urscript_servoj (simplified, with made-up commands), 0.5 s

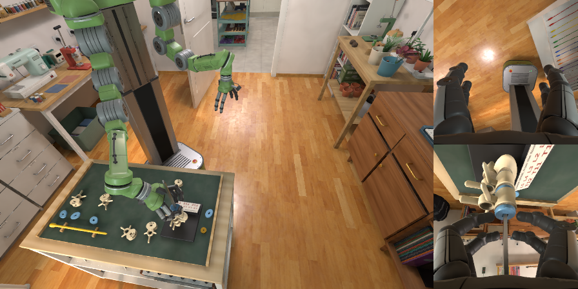R joints 32 38 20 27 66 -89 -143, 686 -393 165, 49 42 -76, -65 76 0, 33, tips 18 -25 131, 18 24 131, -18 18 130, -18 -18 129. L joints 0 -27 85 51 55 -142 145, 469 195 221, 0 0 -100, 0 -100 0, 126, tips 18 74 147, 18 -74 147, -18 -74 147, -18 74 147. Torso joints 765. Base. Camera 1051 -551 877, -47 51 -72, 77 63 -6
right: servoj([0.5582, 0.6644, 0.3482, 0.4757, 1.1504, -1.5587, -2.5015])
right: rq_move(189)
right: set_thumb([0.018, -0.025, 0.131])
right: set_index([0.018, 0.024, 0.131])
right: set_middle([-0.018, 0.018, 0.130])
right: set_ring([-0.018, -0.018, 0.129])
left: servoj([-0.0050, -0.4644, 1.4876, 0.8941, 0.9628, -2.4726, 2.5385])
left: rq_move(0)
left: set_thumb([0.018, 0.074, 0.147])
left: set_index([0.018, -0.074, 0.147])
left: set_middle([-0.018, -0.074, 0.147])
left: set_ring([-0.018, 0.074, 0.147])
set_torso([0.765])
set_base([0.000, 0.000, 0.0000])

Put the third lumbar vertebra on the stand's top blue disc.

right: servoj([0.6100, 0.5869, 0.4198, 0.5184, 1.1834, -1.6377, -2.4862])
right: rq_move(145)
right: set_thumb([0.018, -0.035, 0.135])
right: set_index([0.018, 0.037, 0.137])
right: set_middle([-0.018, 0.036, 0.136])
right: set_ring([-0.018, -0.036, 0.136])
left: servoj([-0.0052, -0.4665, 1.4888, 0.8955, 0.9630, -2.4730, 2.5390])
set_base([0.000, 0.000, -0.0001])
